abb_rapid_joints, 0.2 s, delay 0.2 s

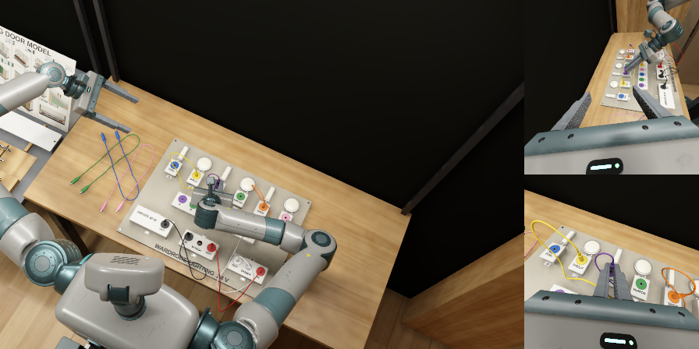R joints 67 18 -94 120 20 -89 87, 590 41 71, 69 18 -70, 26 -97 0, 10. L joints 113 76 -117 99 144 -54 -69, 591 355 277, 25 -77 -59, -95 -31 0, 99. Torso joints 762. Base. Camera -93 -246 1751, 42 9 -90, 42 -90 11
T_ROB_R: MoveAbsJ [67.0,18.4,-94.5,120.2,19.9,-88.9,87.3], vmax, fine, tool0;
T_ROB_R: g_MoveTo 9.9;
T_ROB_L: MoveAbsJ [112.7,75.8,-117.2,99.5,143.8,-54.5,-69.3], vmax, fine, tool0;
T_ROB_L: g_MoveTo 99.2;
Set_torso [761.8];
Set_base [0.0,0.0,0.0];

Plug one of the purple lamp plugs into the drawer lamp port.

T_ROB_R: MoveAbsJ [66.6,18.4,-94.8,119.9,19.4,-88.5,87.4], vmax, fine, tool0;
T_ROB_R: g_MoveTo 0.0;
